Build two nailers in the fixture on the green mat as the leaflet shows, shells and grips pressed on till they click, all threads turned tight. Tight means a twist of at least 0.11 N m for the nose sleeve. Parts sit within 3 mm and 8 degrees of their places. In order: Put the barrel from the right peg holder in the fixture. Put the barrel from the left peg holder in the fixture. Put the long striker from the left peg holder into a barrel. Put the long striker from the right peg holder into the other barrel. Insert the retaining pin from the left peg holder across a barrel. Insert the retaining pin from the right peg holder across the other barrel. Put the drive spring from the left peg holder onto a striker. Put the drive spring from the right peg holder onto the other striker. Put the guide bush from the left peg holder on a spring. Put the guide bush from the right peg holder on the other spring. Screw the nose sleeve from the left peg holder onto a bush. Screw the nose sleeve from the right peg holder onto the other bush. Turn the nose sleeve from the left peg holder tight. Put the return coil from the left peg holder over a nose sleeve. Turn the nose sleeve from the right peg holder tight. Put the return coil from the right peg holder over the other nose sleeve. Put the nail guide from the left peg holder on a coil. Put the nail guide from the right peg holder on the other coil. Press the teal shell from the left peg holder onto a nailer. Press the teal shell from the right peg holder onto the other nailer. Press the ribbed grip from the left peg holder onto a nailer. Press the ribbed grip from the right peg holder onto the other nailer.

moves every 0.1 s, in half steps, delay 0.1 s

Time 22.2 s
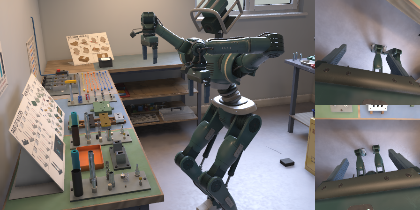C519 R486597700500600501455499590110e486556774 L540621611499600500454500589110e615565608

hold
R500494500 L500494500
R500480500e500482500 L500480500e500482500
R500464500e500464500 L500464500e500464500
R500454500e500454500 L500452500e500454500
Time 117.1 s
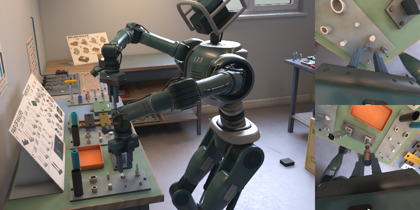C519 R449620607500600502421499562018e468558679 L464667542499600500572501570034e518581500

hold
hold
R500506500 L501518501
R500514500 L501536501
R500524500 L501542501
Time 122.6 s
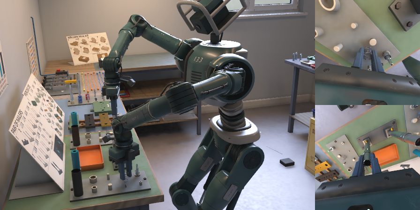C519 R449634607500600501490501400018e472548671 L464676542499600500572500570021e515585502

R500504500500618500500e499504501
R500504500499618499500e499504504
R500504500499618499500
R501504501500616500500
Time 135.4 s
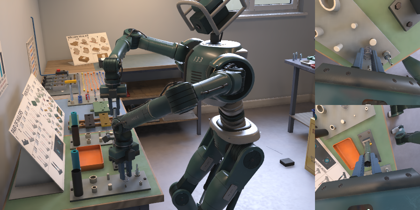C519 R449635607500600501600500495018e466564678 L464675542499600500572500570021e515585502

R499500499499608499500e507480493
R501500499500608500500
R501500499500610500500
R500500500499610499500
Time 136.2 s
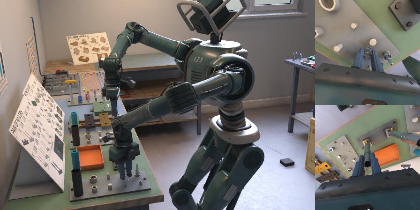C519 R449635607500600501490501401018e469556675 L464676542499600500572500570021e515585502

R500502500500608500500
R500502500500608500500
R501502501500608500500
R500502503500610500500
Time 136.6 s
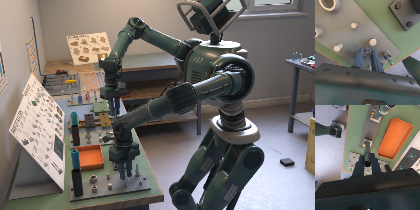C519 R449635607500600502421501439018e471551672 L464676542499600500572500570021e516585502

R499502501500600500500
R499502501500564500500
hold
hold
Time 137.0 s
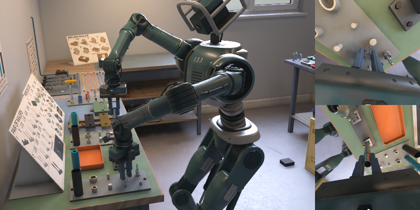C519 R449635607500600501400500502018e474546669 L464676542499600500572500570021e516585502

hold
R500502500500454500510
R500502500500410500508
R499500499500394500500
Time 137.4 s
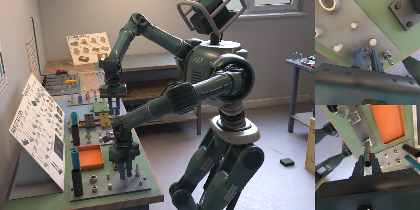C519 R449635607500600501400500491023e473547669 L464676542499600500572500570021e516585502

R499498499500392500500
R500498497500390500500e489520515
R501500499499392501500
R500500500500390500500
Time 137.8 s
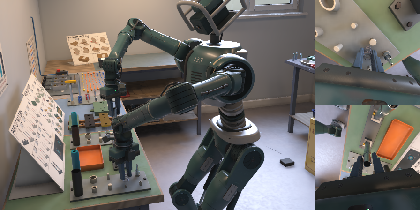C519 R449635607500600501437501422026e470553673 L464676542499600500572500570021e516585502

R500500500500392500500
R500500500500392500500
R501500499500392500500e493518507
R501500499500390500500
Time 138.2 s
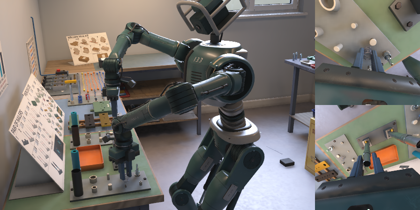C519 R449635607500600501514501401026e468558676 L464676542499600500572500570021e516585502

R499500499500392500500
R500500500500390500500
R500500500500392500500
R500500500500392500500e495516506
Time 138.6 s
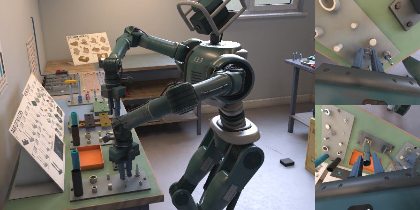C519 R449635607500600501582501442026e466562677 L464676542499600500572500570021e516585502

R500500500500392500500
R501500499500392500500
R500500500500390500500e496514502
R500500500500392500500
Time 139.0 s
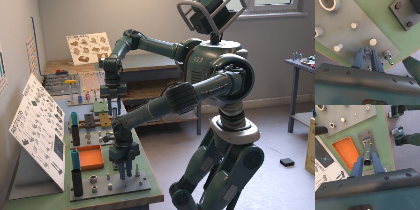C519 R449635607500600501598500520026e465566679 L464676542499600500572500570021e516585502

R500500500500392500500
R501502501501392501500
R500500500500392500500e499506499
R499500501501392499500
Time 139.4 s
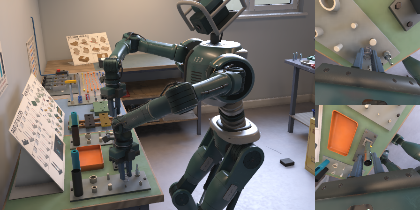C519 R449635607500600501553499585026e464569679 L464676542499600500572500570021e515585502

R499500501501392499500
R499500501500390500500
R500500500500390500500
R501500501500392500500
